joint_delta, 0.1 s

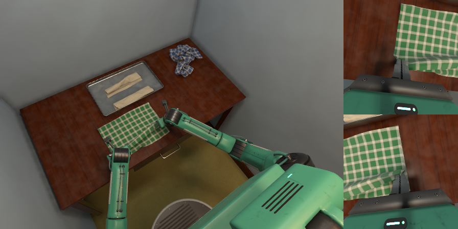R joints 25 17 -34 86 14 -77 33, 655 -169 866, 42 0 -91, -1 -100 0, 2. L joints 21 15 -34 91 11 -79 32, 623 141 867, 42 -2 -91, -3 -100 1, 2. Torso joints 809. Base. Camera 204 204 1996, 35 -35 -87, -58 -81 9

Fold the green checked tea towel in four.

R495501500498500503500501 L496498499493498506502501 B500500500
